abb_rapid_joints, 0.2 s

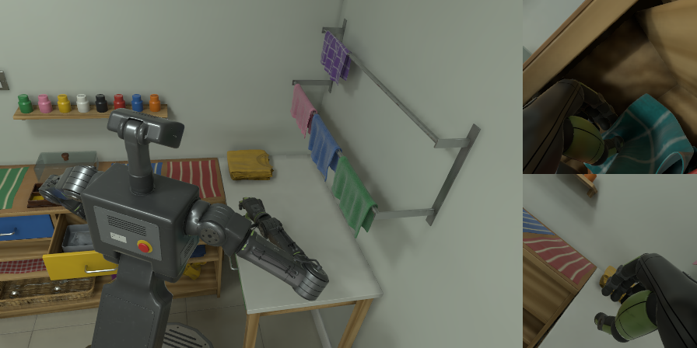R joints -3 68 -27 125 50 -7 5, 413 -186 311, 44 39 -81, 60 54 59, 23, tips 15 28 125, 21 66 125, 4 66 125, -13 66 122, -28 69 110. L joints 31 52 -99 86 -32 -67 137, 396 377 39, 36 18 -91, -82 -39 -41, 16, tips 15 -32 124, 21 -62 126, 4 -62 125, -13 -63 122, -28 -65 109. Torso joints 471. Base. Camera -687 -506 1383, 77 19 -60, 30 -95 10
T_ROB_R: MoveAbsJ [-3.2,68.4,-26.7,124.5,50.2,-6.7,4.5], vmax, fine, tool0;
T_ROB_R: g_MoveTo 23.4;
T_ROB_R: Set_thumb [15.0,27.6,124.5];
T_ROB_R: Set_index [21.1,65.8,125.0];
T_ROB_R: Set_middle [3.9,66.2,125.2];
T_ROB_R: Set_ring [-12.9,66.5,121.8];
T_ROB_R: Set_little [-27.7,69.0,109.5];
T_ROB_L: MoveAbsJ [30.5,52.4,-99.1,86.4,-32.3,-67.0,137.2], vmax, fine, tool0;
T_ROB_L: g_MoveTo 15.7;
T_ROB_L: Set_thumb [14.9,-31.5,124.5];
T_ROB_L: Set_index [20.9,-62.4,125.5];
T_ROB_L: Set_middle [3.9,-62.0,125.3];
T_ROB_L: Set_ring [-12.6,-62.8,121.6];
T_ROB_L: Set_little [-27.8,-64.6,109.3];
Set_torso [470.9];
Set_base [0.0,0.0,0.0];

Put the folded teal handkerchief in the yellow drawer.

T_ROB_R: g_MoveTo 23.5;
T_ROB_R: Set_thumb [15.2,27.8,124.6];
T_ROB_R: Set_index [21.0,65.5,125.0];
T_ROB_R: Set_middle [3.9,65.5,125.2];
T_ROB_R: Set_ring [-12.9,66.1,121.8];
T_ROB_R: Set_little [-27.7,69.1,109.6];
T_ROB_L: MoveAbsJ [30.6,52.3,-99.0,86.8,-32.0,-67.3,136.7], vmax, fine, tool0;
T_ROB_L: g_MoveTo 15.5;
T_ROB_L: Set_thumb [15.5,-31.5,124.4];
T_ROB_L: Set_index [20.9,-62.3,125.6];
T_ROB_L: Set_middle [3.9,-61.5,124.9];
T_ROB_L: Set_ring [-12.5,-63.1,121.7];
T_ROB_L: Set_little [-27.4,-64.7,109.3];
